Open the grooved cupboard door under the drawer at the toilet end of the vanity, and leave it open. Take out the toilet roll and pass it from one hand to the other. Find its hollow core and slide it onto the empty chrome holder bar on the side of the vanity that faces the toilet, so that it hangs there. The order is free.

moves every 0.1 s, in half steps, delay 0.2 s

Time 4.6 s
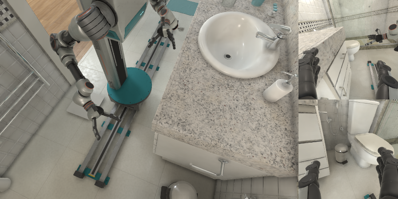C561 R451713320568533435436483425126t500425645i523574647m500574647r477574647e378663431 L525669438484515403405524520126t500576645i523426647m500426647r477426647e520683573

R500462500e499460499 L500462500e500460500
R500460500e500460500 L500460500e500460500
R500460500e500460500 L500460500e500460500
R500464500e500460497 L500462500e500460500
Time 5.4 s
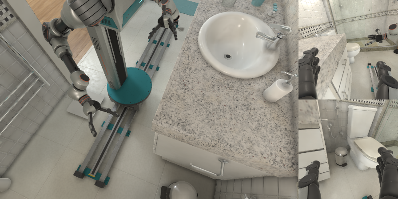C561 R451697320568532435436483425126t500425645i523574647m500574647r477574647e378645430 L525653437484515403405524520126t500576645i523426647m500426647r477426647e520665573

hold
L500498500
R500500500t500501500i500499500m500499500r500499500
R510512510500498500500t500506500i500494500m500494500r500494500e514510511
R522526523503496500500t500512500i500488500m500488500r500488500e528522520
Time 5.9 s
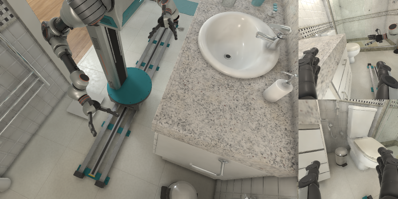C561 R451697320568533435436483425126t500425645i523574647m500574647r477574647e378644430 L525653437484515403405524520126t500576645i523426647m500426647r477426647e519664574

R538544541506494500500t500511500i500489500m500489500r500489500e526520519
R550562555507490501500t500509499i500489499m500489499r500489499e520518511
R557572565507488501500t500507499i500489499m500489499r500489499e519518506
R562576569508488500500t500506500i500489500m500489500r500489500
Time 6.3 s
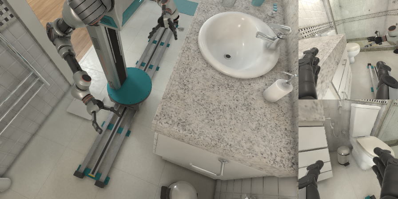C561 R456702325570534437438484423111t500435646i523563647m500563647r477563647e382647433 L525653437484515403405524520126t500576645i523426647m500426647r477426647e519664574

R565576572508488500500t500506500i500488500m500488500r500488500
R565574574507488501500t500507500i500487500m500487500r500487500
R565570577509488503500t500508500i500488500m500488500r500488500
R568564580509490503500t500509500i500488500m500488500r500488500
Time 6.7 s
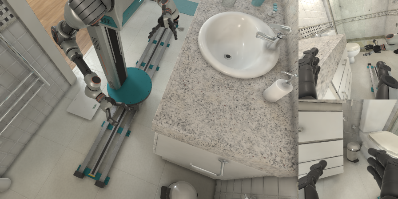C561 R470718340575537445445489417091t500441645i523550647m500550647r477550647e386652434 L525653437484515403405524520126t500576645i523426647m500426647r477426647e519664573

R566560584507490501500t500510499i500488500m500488500r500488500
R566556587507490501500t500511500i500490500m500490500r500490500
R568552588506490503500t500511500i500495500m500495500r500495500e528518505
R569550590506490503500t500510500i500497500m500497500r500497500e522518494
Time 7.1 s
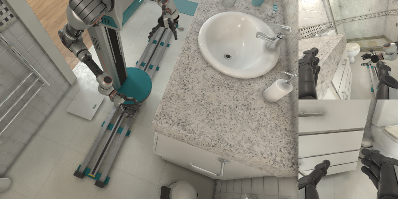C561 R485733358578540452451492413068t500450645i523535647m500535647r477535647e393657436 L525653437484515403405524520126t500576645i523426647m500426647r477426647e519664574

R569548590507492501500t500512500e521522487
R569548590507492501500t500501500e506530450
R568548591506492503500t500508498i500494499m500494499r500494499e508534436
R565550591506492503500t500503500i500499500m500499500r500499500
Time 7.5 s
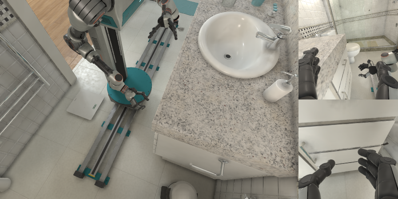C561 R500744377581543459457495410051t500462645i523530647m500530647r477530647e399661436 L525653437484515403405524520126t500576645i523426647m500426647r477426647e519664574

R565548589506492503500t500505500
R563544584506492503500t500505500i500499500m500499500r500499500
R552536571503492503500t500502500i500502500m500502500r500502500
R537526551503494503500t500501500i500501500m500501500r500501500
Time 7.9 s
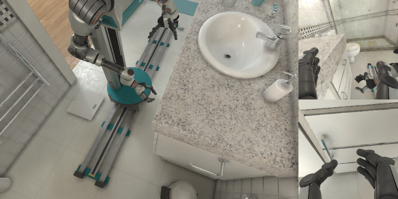C561 R515754397582545465462498408043t500467645i523528646m500528646r477528646e405669427 L525653437484515403405524520126t500576645i523426647m500426647r477426647e519664574

R522516529
R509506511
hold
hold
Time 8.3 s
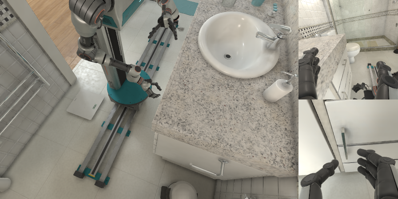C561 R524759408583547469465500406042t500469645i523528646m500528646r477528646e414673427 L525653437484515403405524520126t500576645i523426647m500426647r477426647e519664574

R514510500t500501500i500499500m500499500r500499500
R530520498t500505500i500495500m500495500r500495500
R539524493
R541524492t500505500i500495500m500495500r500495500
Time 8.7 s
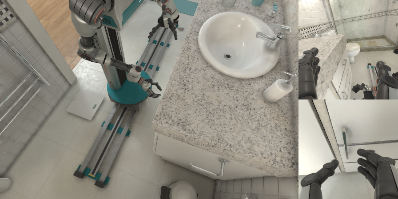C561 R525760409583547469465500406042t500469645i523528646m500528646r477528646e415674427 L525653437484515403405524520126t500576645i523426647m500426647r477426647e519664574

R541524489t500505500i500496500m500496500r500496500
R541524486t500501500i500500501m500500501r500500501
R535522486t500507498i500497499m500497499r500497499
R529518489t500502500i500499500m500499500r500498500
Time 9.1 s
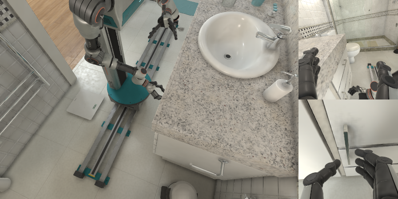C561 R534766407583547469465500406031t500474645i523523646m500523646r477523646e425678423 L525653437484515403405524520126t500576645i523426647m500426647r477426647e519664574

R517510494t500506499i500496499m500496499r500496499
Rt500512496i500493498m500493498r500493498
Rt500502500i500499500m500499500r500499500
Rt500496502i500502501m500502501r500502501
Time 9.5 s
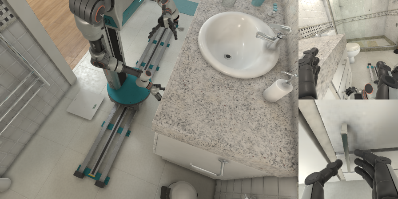C561 R540769404583547469466500406026t500478644i523521646m500521646r477521646e432681420 L525653437484515403405524520126t500576645i523426647m500426647r477426647e519664574

Rt500497502i500500501m500500501r500500501
Rt500501502i500497501m500497501r500497501
Ri500496500m500496500r500496500
Rt500504500i500495500m500495500r500495500
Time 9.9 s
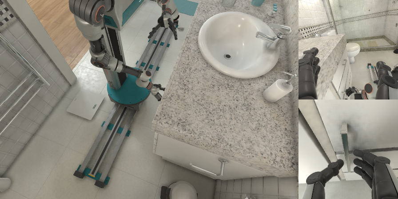C561 R540769404583547470466500406022t500480644i523520646m500520646r477519646e432681420 L525653437484515403405524520126t500576645i523426647m500426647r477426647e519664574

Rt500505500i500495500m500495500r500495500
Rt500505500i500495500m500495500r500495500
Rt500505500i500495500m500495500r500495500
Rt500505500i500495500m500495500r500495500
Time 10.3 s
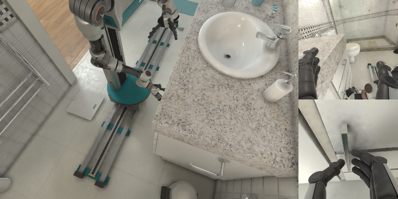C561 R540769404583547469466500406013t500484645i523514647m500514647r477514647e432681420 L525653437484515403405524520126t500576645i523426647m500426647r477426647e519664574

Rt500503500i500495500m500495500r500495500
Rt500500499i500495500m500500499r500498500
Rt500502499i500499500m500498499
Rt500512495i500496498m500493497r500494497
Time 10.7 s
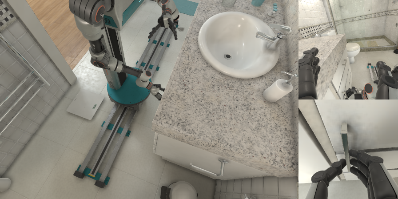C561 R540769404583547469466500406006t500487646i523509647m500511647r477509647e432680420 L525653437484515403405524520126t500576645i523426647m500426647r477426647e519664574

Rt500522489i500492495m500488495r500489495
Rt500527484i500488493m500484493r500486493
R497500500t500526485i500491495
R487500502501496499500i500492497r500488495
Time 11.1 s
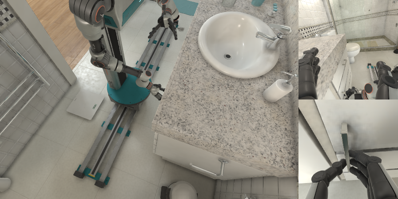C561 R540769405583547470466500406004t500489645i523504645m500510647r477508646e432680420 L525653437484515403405524520126t500576645i523426647m500426647r477426647e519664574

R470500505503492500500t500525486i500493497m500484493
R451498509501488501500
R435498511501484501500
R421498508501480501500
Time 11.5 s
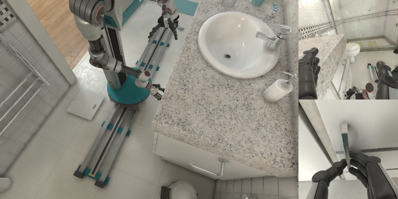C561 R538769405583548472468500405003t500490644i523503644m500510647r477507645e429680420 L525653437484515403405524520126t500576645i523426647m500426647r477426647e519664574

R407498506501478501500
R395498500501476501500
R391498494501474501500
R389500487500472503500
